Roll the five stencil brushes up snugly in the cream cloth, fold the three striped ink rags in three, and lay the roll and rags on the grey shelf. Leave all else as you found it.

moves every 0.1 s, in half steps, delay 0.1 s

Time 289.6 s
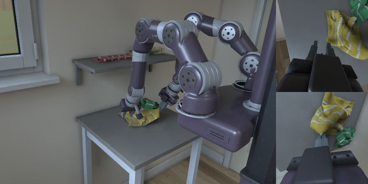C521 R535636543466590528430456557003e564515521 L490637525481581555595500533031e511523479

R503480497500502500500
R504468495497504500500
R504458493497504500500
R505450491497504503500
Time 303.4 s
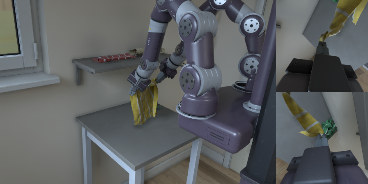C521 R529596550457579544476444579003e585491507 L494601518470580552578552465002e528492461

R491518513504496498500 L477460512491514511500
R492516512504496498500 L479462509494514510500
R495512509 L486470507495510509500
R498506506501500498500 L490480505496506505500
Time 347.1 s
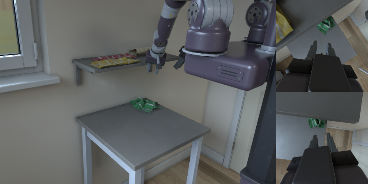C521 R561584584459583538560493580031e598474534 L523584550493582557600509499034e539486471

R518520531491518511500 L524518537506490484500
R513512519493512508500 L515512526504492490500
R506504508 L507504514502496494500
hold
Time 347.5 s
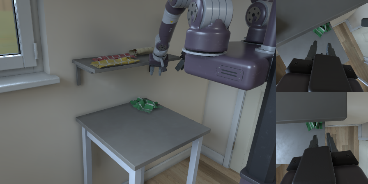C521 R564588589459583537568501574031e600477540 L527588556496581558600501505034e539490475

hold
hold
hold
hold
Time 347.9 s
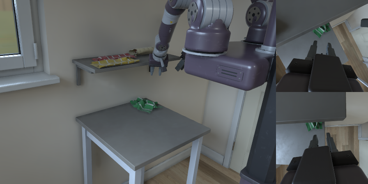C521 R564588589459583538568500574031e600477540 L527587556497581559600500505034e539490475

hold
R497498497 L495500496
R495498496
hold
hold
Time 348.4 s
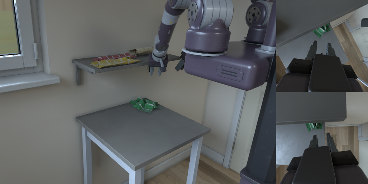C521 R563588589459583538568500574031e599477539 L526588556497581559600500505034e539491474

hold
hold
R500504497e501510496 L500506497e499506504
R500516497e501522496 L500516497e499516504
R500528497e500532497 L500528497e500528503
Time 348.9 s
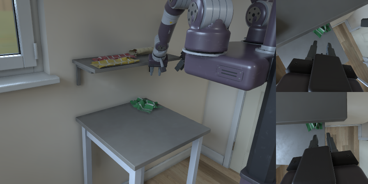C521 R563589589459583538568500574031e599480539 L526589556497581559600500505034e539492475

R500536497e500538500 L500536497e500538500
R500546497e499548502 L500546497e500548500
R500554497e499556502 L500554497e500558500
R500556497e499558502 L500558497e500560500
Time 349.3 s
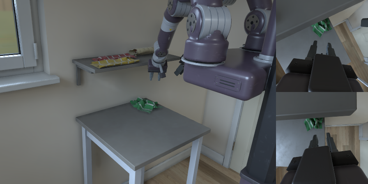C521 R563598589459583538568500574031e599489539 L526598556497581559600500505034e539502475

R500550497e499552502 L501552496e500554500
R500542497e499546502 L500542497e500546500
R500542497e500544500 L500540497e500544500
R501542496e500546500 L500542497e499544502
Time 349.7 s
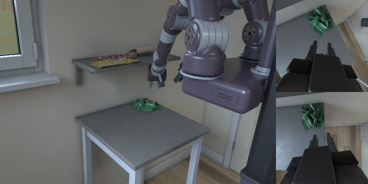C521 R563609589459583538568500574031e599500539 L526609556497581559600500505034e539513475

R500542497e499546502 L500544497e500546503
R500538497e500542500 L500540497e499542502
R500540497e499544502 L500540497e500542500
R500540497e499544502 L500540497e500542500
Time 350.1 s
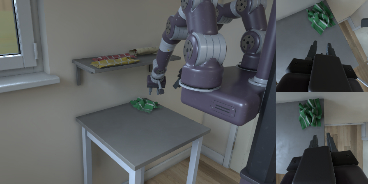C521 R563618589459583538568500574031e599509539 L526618556497581559600500505034e539522475

R500542497e499544502 L501542496e499544502
R500538497e500542500 L500540497e499540502
R500538497e500540500 L500536497e499540502
R500538497e500540500 L500538497e500540500
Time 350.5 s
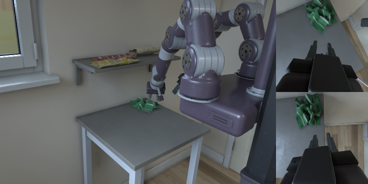C521 R563627589459583538568500574031e599518539 L526627556497581559600500505034e539530475

R500536497e500540500 L500536497e500538500
R500536497e500538500 L500536497e499538502
R501534498e499538502 L500534497e500536500
R501530498e500534500 L500532497e500534500
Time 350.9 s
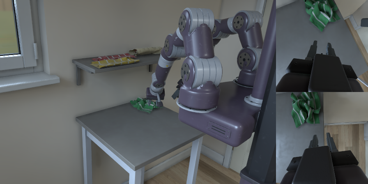C521 R563634589459583538568500574031e599524539 L526634556497581559600500505034e539536475

R500522497e500526497 L500522497e500526500
Re500514497 L500510497e500512500
Re498506499 Le500504500
hold
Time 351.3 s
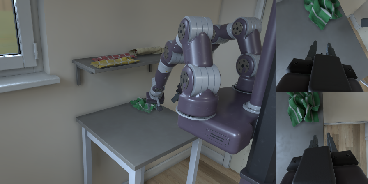C521 R563639589459583538568500574031e600529539 L526639556497581559600500505034e539542475

hold
R493500502502494501500 L498500506
R485500508502486501500 L495500515
R474500515500474503500 L492500528503502500500
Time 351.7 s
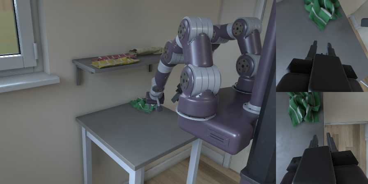C521 R562639590457582537566500576031e599529540 L526639557497581559600500505034e538542476

R466500521502464504500 L491500537503504500500
R462504523503462505500 L490504542503504500500
R460506521503462505500 L489506543503504500500
R460508518502464504500 L489510540
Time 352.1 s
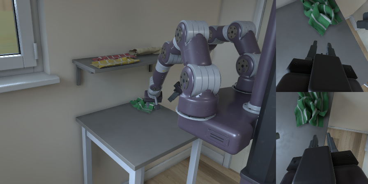C521 R555640595447581526545501589031e598533549 L524640565498580560600500503034e536545483

R461510517502466504500 L490512539503502500500
R466512515502472504500 L493512536503502500500
R468514512503476503500 L494514534
R471514512502482501500 L494516532503502500500
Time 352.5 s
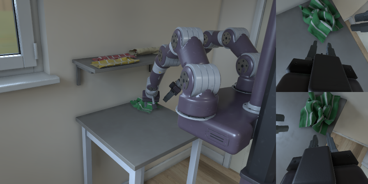C521 R548643599441579514524501597031e595540555 L522643574500579561600500501034e534549490

R472516510502488501500 L495518530
R474518509 L495520527
R476522506 L497524524
R479528503 L500526521
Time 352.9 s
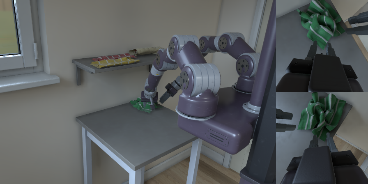C521 R542647601440579510516500599031e593547556 L521648580500579561600500500034e533555495

R482530500 L501528517
R486526498 L501524511
R491516498 L500518506
R497506497
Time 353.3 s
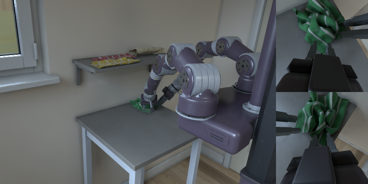C521 R538652602439579510516500599031e591552556 L521653584500579561600500500034e533560497

hold
hold
hold
hold
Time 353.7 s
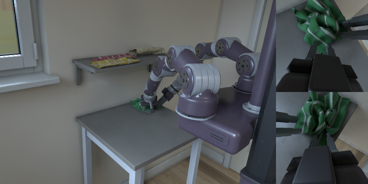C521 R538653602439579510517500599031e591553556 L521654584500579562600500500034e533562498

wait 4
R500500497 L500500494
R500502497 L500502494
R500502497 L500504497
R500504497 L500504497
R500504497 L501504496
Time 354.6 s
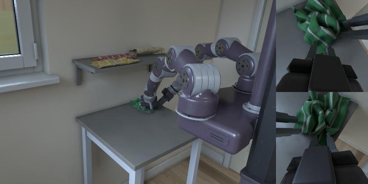C521 R538654602439579510517500599031e591554556 L521655584500579562600500500034e533563498

R501504496 L501504496500500500497
R501506496
hold
R501506496498500499496 L500506497500500500497
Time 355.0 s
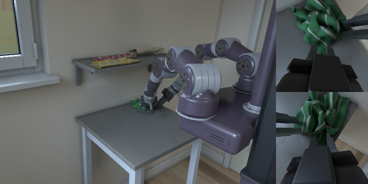C521 R538654602439579511517499599031e591555556 L521655584500579562600500500031e533564498

hold
R501504496
hold
R500504497500500500494 L500506494499500502495
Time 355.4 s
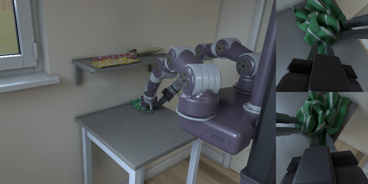C521 R538654602439579511517500599028e591555556 L521655584500578562600500500028e533564498

hold
L501504496
L500504494498500499500
R500504494498500499496 L500506494498500499495
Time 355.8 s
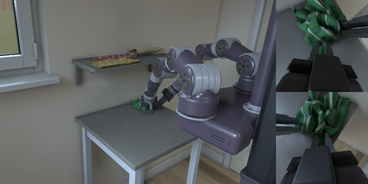C521 R538654602439578511517499599022e591555556 L521655584500579562600500500023e533564498

hold
L501504496
hold
R501504496500500500495 L501506496500500500495
hold
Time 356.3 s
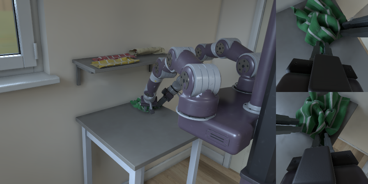C521 R538654602439579511517500599014e591555556 L521655584500579562600500500014e533564498

hold
L500504494
R500506494498500499496 L500504494500500500496
hold
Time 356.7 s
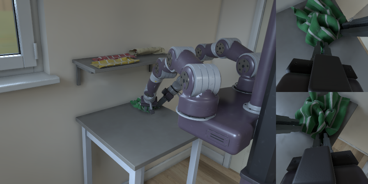C521 R538654602439578511517499599010e591555556 L521655584500578562600500500010e533564497

R500504494498500499497 L501506496497500500497
hold
hold
L501504496500500500500
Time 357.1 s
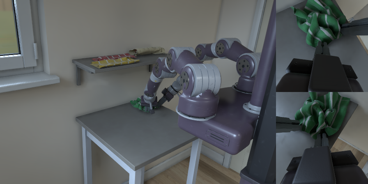C521 R538654602439578510517500599006e591555556 L521655584500579562600500500006e533563498

hold
hold
L500506494
hold
hold
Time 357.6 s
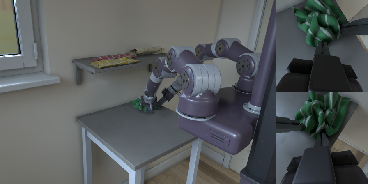C521 R538654602439578510517500599006e591555556 L521655584499579562600500500006e533564498

R501506496
L501504496
hold
R501504496 L501506496500500500495
hold
L500506494
hold
